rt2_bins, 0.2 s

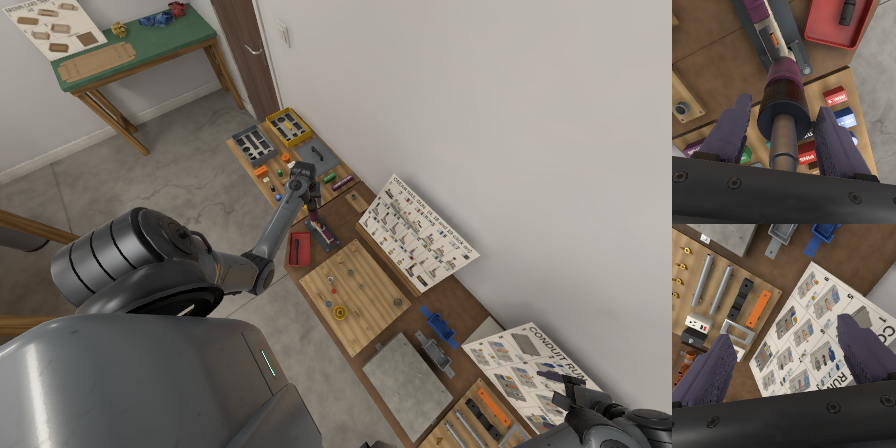R 511 -392 389, 0 0 -100, 74 67 0, 94. L 383 486 224, 0 0 -100, -84 55 0, 58. Base. Camera 195 48 1053, 24 33 -91, 81 -59 0

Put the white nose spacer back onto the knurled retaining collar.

0 128 128 128 128 128 128 0 128 128 138 128 128 128 97 128 128 128
